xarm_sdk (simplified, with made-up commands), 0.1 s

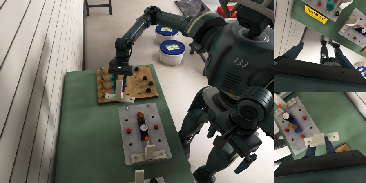R 448 -259 186, 28 41 -87, 82 -58 0, 30. L 315 259 353, 0 0 -100, 0 -100 0, 110. Base. Camera 675 425 902, -30 -63 -72, -91 41 2
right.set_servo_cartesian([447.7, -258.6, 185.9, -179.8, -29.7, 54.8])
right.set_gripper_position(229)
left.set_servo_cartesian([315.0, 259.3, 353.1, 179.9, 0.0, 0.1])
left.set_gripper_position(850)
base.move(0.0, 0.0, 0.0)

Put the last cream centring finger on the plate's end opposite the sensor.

right.set_servo_cartesian([414.6, -238.5, 190.3, -179.6, -29.9, 64.2])
right.set_gripper_position(160)
left.set_servo_cartesian([314.9, 259.3, 353.2, 179.9, 0.0, 0.1])
base.move(0.0, 0.1, 0.0)
